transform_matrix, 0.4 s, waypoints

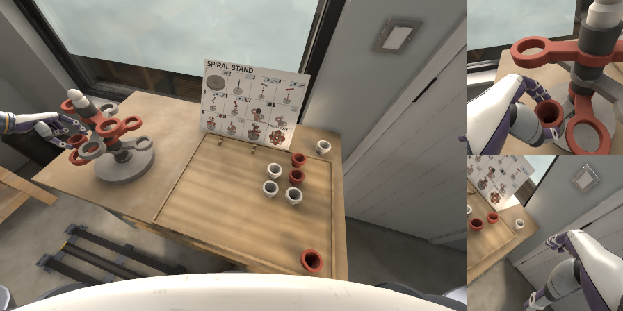R 304 -450 349, 0 0 -100, 100 0 0, 96, tips 15 -12 123, 21 106 124, 4 106 125, -13 107 122, -28 104 102. L 538 533 156, -9 -49 -87, -99 15 2, 47, tips 16 -14 125, 24 -77 126, 6 -77 125, -10 -43 56, -22 -42 51. Base. Head 0 52. Camera 125 0 594, 62 0 -79, 0 -100 0
right matrix: 0.000 1.000 0.000 0.304 1.000 0.000 0.000 -0.450 0.000 0.000 -1.000 0.349; gripper: 0.096; thumb: 0.015 -0.012 0.123; index: 0.021 0.106 0.124; middle: 0.004 0.106 0.125; ring: -0.013 0.107 0.122; little: -0.028 0.104 0.102
left matrix: -0.118 -0.989 -0.093 0.538 -0.858 0.148 -0.492 0.533 0.500 0.021 -0.866 0.156; gripper: 0.047; thumb: 0.016 -0.014 0.125; index: 0.024 -0.077 0.126; middle: 0.006 -0.077 0.125; ring: -0.010 -0.043 0.056; little: -0.022 -0.042 0.051
base: 0.000 0.000 0.000
head: 0.000 0.908

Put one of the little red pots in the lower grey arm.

left matrix: -0.131 -0.989 -0.069 0.539 -0.862 0.148 -0.485 0.533 0.490 -0.004 -0.872 0.139; gripper: 0.032; thumb: 0.017 -0.033 0.122; index: 0.023 -0.069 0.125; middle: 0.006 -0.067 0.123; ring: -0.011 -0.042 0.056; little: -0.021 -0.041 0.051
